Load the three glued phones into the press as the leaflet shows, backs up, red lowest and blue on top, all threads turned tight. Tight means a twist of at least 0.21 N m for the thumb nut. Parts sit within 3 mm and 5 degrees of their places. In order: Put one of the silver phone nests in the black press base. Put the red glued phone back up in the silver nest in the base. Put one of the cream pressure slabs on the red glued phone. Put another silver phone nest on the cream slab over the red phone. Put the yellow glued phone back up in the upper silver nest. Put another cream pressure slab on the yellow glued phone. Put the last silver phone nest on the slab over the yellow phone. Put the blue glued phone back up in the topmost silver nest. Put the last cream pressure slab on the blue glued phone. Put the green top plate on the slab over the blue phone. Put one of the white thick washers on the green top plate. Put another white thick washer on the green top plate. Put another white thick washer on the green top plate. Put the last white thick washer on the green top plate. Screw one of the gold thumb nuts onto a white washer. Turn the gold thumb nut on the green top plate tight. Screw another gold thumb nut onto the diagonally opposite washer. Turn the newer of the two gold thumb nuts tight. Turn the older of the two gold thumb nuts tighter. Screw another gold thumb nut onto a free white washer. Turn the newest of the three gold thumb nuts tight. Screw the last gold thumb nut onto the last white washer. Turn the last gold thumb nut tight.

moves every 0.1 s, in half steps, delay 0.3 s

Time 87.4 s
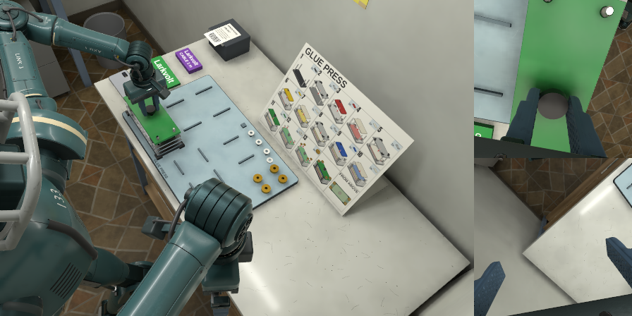C557 R499655298501600501493499600110e457616237 L444737445499600500417499445029e373657442

hold
hold
L500500500500500500510
L500500500500500500508
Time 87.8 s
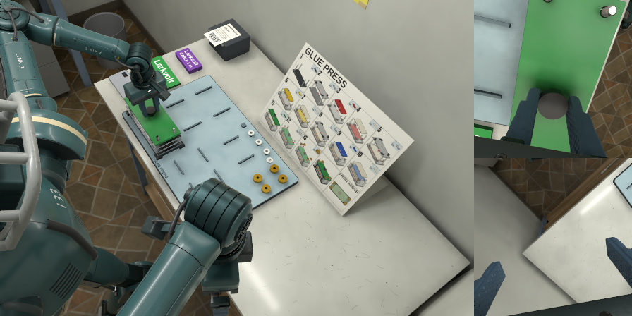C557 R499655298501600501493499600110e457616237 L444739445500600500417500445029e374657442

hold
hold
L500498500
L500488500
L500474500
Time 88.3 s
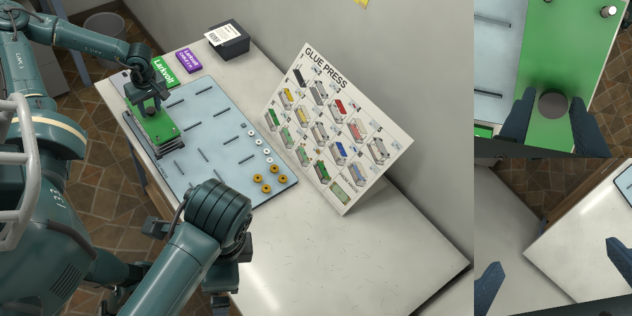C557 R499655298501600501493499600110e457616237 L444739445500600500417500445037e374657442

L506462498e493504497
L518460498500500500493
L547482497
L574508498
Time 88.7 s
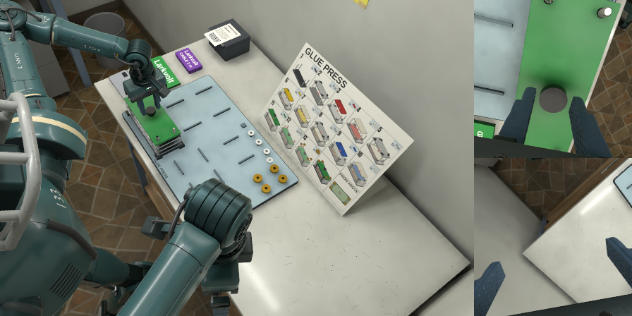C557 R499655298501600501493499600110e457616237 L444735445500600500417500445037e373657442

L597524497
L612528494
L621528493
L621528493
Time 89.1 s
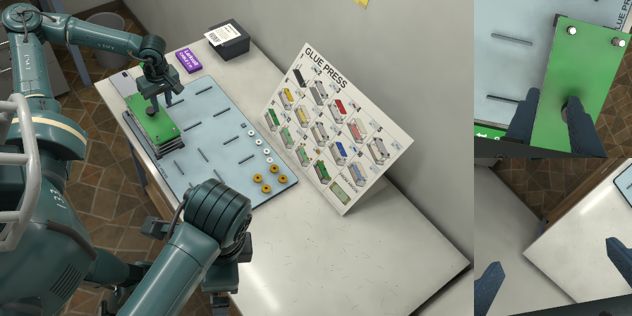C557 R499655298501600501493499600110e457616237 L456732445499600500417500445030e380661446

L621528493
L618526495e614562483
L622526495e618550471
L622526495
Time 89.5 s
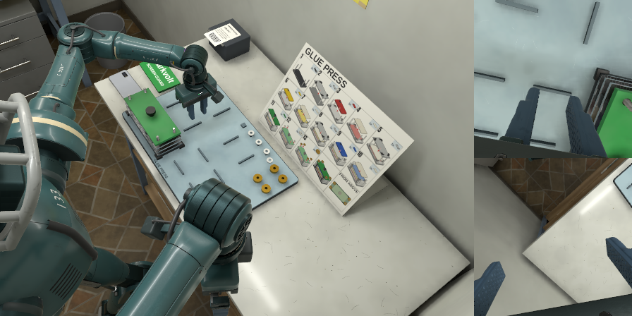C557 R499655298501600501493499600110e457616237 L482739443499600500417499445030e405678451

L610526495
L597522497
L568514500
L540508499
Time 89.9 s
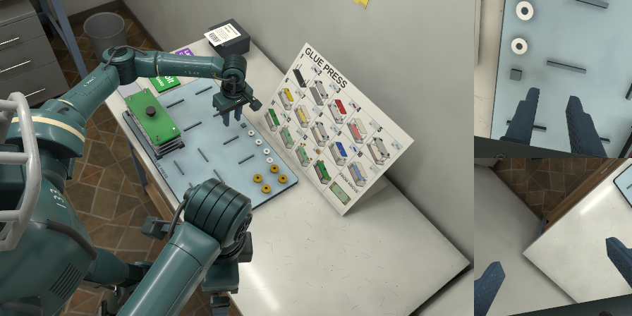C557 R499655298501600501493499600110e457616237 L509744442499600500417499445030e431690445

L518504502501500497500
hold
hold
hold
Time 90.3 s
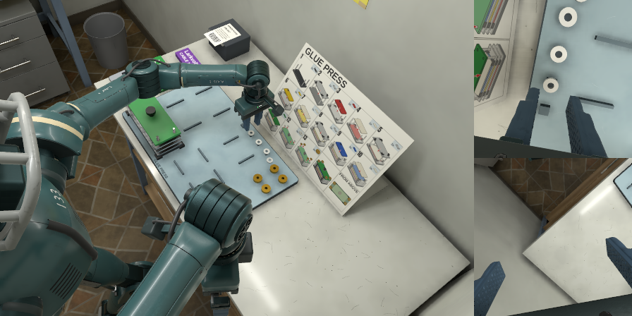C557 R499655298501600501493499600110e457616237 L522747441499600501417500445030e447693437

hold
L500500500
L500502500
L498510501
L498522501
L498536501
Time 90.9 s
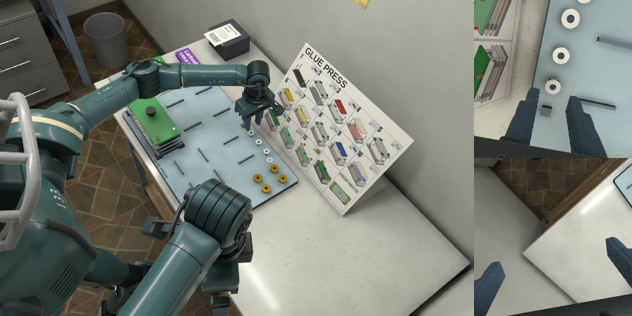C557 R499655298501600501493499600110e457616237 L522747442500600501417501445030e447693436

L500542500
L500534500
L500520500
L500510500
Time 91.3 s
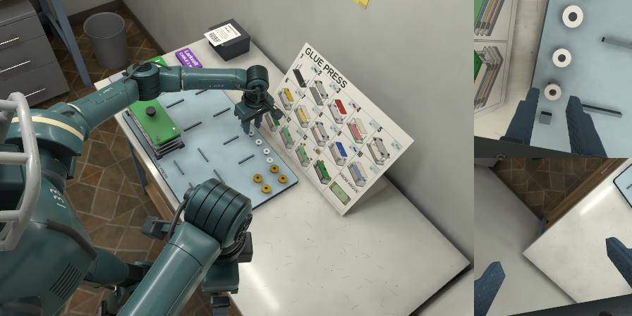C557 R499655298501600501493499600110e457616237 L522753442500600501417500445030e447695436

hold
hold
L500500500500500500493
hold
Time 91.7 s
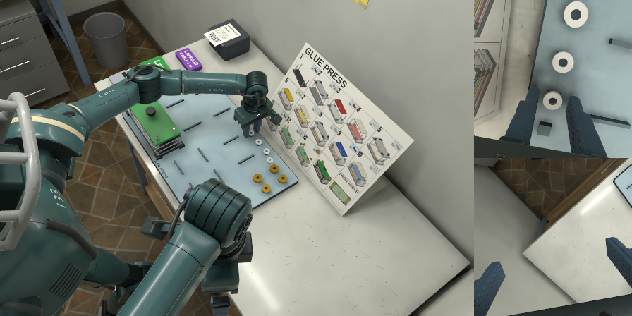C557 R499655298501600501493499600110e457616237 L522757442500600501417500445030e447697435

L500500500500500500493
hold
L500500500500500500493
hold
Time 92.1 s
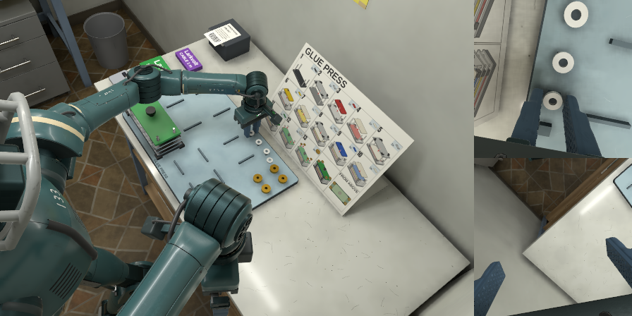C557 R499655298501600501493499600110e457616237 L522757442500600501417500445020e447697435

L500498500500500500493
L500488500500500500504
L497478499
L481470496
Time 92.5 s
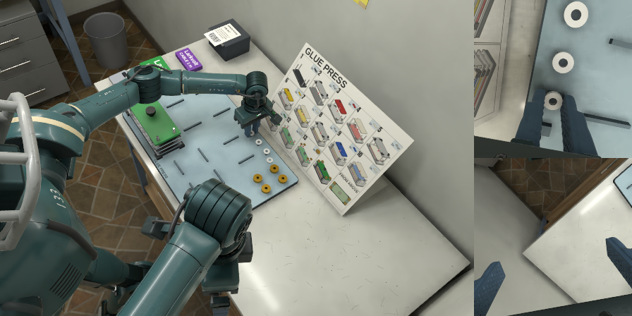C557 R499655298501600501493499600110e457616237 L522757442500600501417500445019e447697435

L461466492
L436464488
L416464482
L404464480
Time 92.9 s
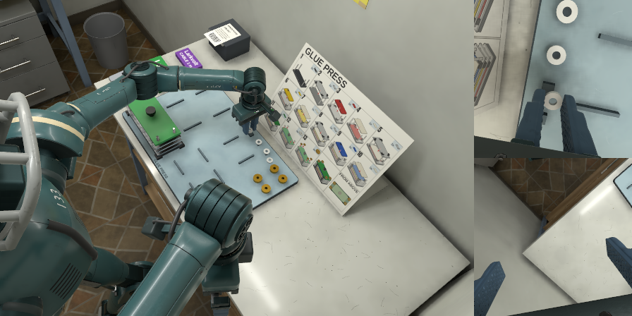C557 R499655298501600501493499600110e457616237 L519752441500600501417501445019e445695437

L399464479
L396464478
L399464479
L399464479
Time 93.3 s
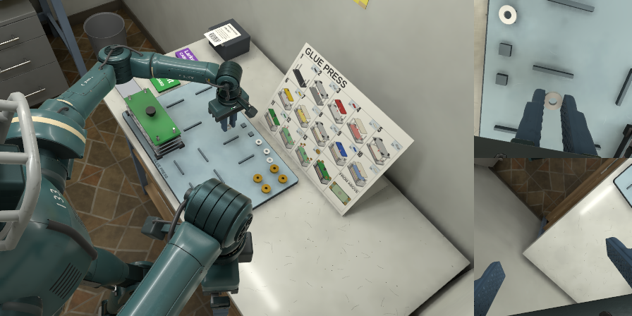C557 R499655298500600501493499600110e457616237 L500744437501600501417501445019e428690446

L402464480
L410468481
L428474483
L449482489
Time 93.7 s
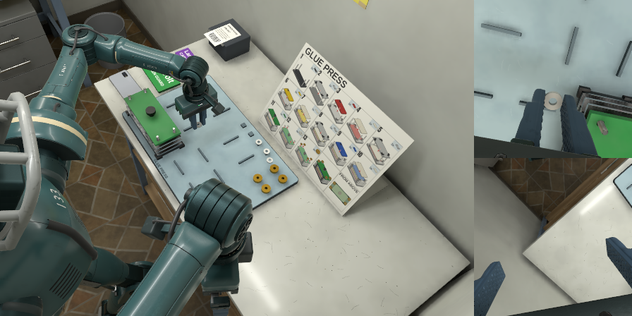C557 R499655298500600501493499600110e457616237 L478736432500600501417501445019e408679451

L471490496e472490495
L487496499e486500497
hold
L500500500
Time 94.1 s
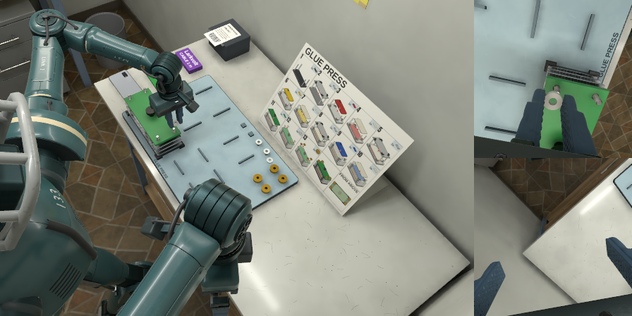C557 R499655298501600501493499600110e457616237 L463731429500600500417500445019e392668450

hold
hold
L500512500
L500524500
L500526500
